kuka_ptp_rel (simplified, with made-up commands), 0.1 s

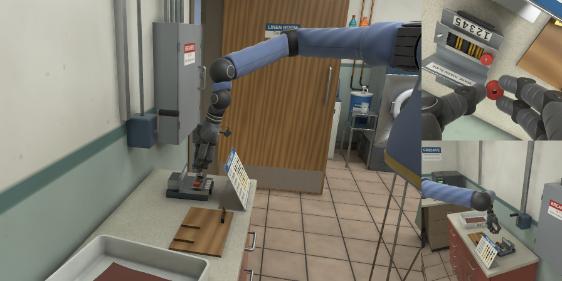R joints 91 68 -105 116 -70 -22 32, 695 -476 173, 28 -10 -95, -20 97 -16, 13, tips 0 -18 176, 15 18 178, -15 17 178. Torso joints 902. Camera 676 745 650, -2 -95 -30, -100 1 3

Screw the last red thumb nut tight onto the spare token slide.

PTP_REL {A1 0.16, A2 0.19, A3 0.02, A4 -3.22, A5 -1.47, A6 3.71, A7 1.78}
GRIP(0.0)
